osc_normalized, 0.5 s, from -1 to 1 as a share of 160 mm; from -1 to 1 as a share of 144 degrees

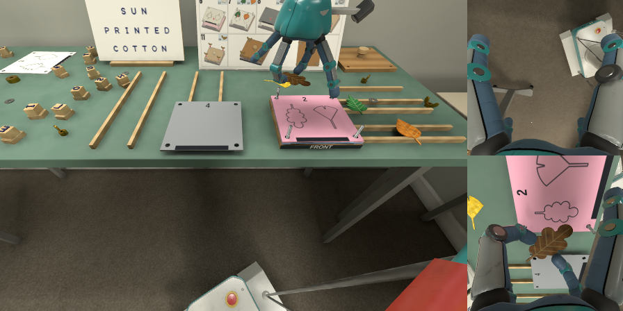R 390 -307 894, 0 0 -100, -25 97 0, 32, tips 0 -23 111, 89 0 114, 0 22 111, -92 0 112. L 295 344 929, 0 0 -100, 38 -93 0, 126, tips 0 86 115, 86 0 115, 0 -85 115, -85 0 115. Base. Head -30 50. Camera 143 -39 1076, 56 -32 -77, -50 -87 0

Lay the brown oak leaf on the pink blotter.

[-0.115, -0.046, -0.066, 0.000, -0.001, -0.192, 0.73, 0.000, 0.000, 0.000, 0.000, 0.000, 0.000, 0.000, 0.005, 0.007, 0.000, 0.000, 0.000, 0.000, 0.000, 0.000, 0.000, 0.000, 0.000, -1.00, 0.000, 0.000, 0.000, 0.000, 0.000, 0.000, 0.000, 0.000, 0.000, 0.000, 0.000, 0.000, 0.000, 0.000, 0.000, 0.000, 0.000]
